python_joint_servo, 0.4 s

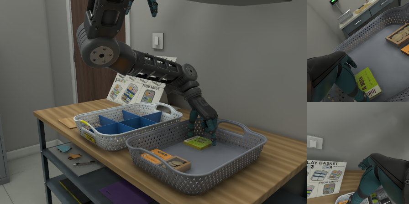R joints 122 12 -129 77 -59 104 -7, 542 -148 463, 9 2 -100, -54 -84 -7, 96, tips 15 -12 123, 21 106 124, 4 106 125, -13 107 122. L joints 39 3 -103 84 77 -75 -96, 128 -78 32, 0 1 -100, 100 0 0, 58, tips 15 2 125, 15 -98 125, 6 -44 74, -10 -40 66. Torso joints 591. Base. Camera -386 589 367, 73 -64 -25, -66 -75 0
right.servo_j([2.126, 0.206, -2.245, 1.352, -1.027, 1.807, -0.127])
right.gripper.move(0.096)
right.move_thumb(0.015, -0.012, 0.123)
right.move_index(0.021, 0.106, 0.124)
right.move_middle(0.004, 0.106, 0.125)
right.move_ring(-0.013, 0.107, 0.122)
left.servo_j([0.679, 0.058, -1.805, 1.461, 1.343, -1.309, -1.673])
left.gripper.move(0.058)
left.move_thumb(0.015, 0.002, 0.125)
left.move_index(0.015, -0.098, 0.125)
left.move_middle(0.006, -0.044, 0.074)
left.move_ring(-0.010, -0.040, 0.066)
torso.move(0.591)
base.move(0.000, 0.000, 0.000)

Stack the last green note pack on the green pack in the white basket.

left.servo_j([0.701, 0.052, -1.811, 1.446, 1.370, -1.304, -1.686])
left.gripper.move(0.059)
left.move_thumb(0.015, 0.004, 0.124)
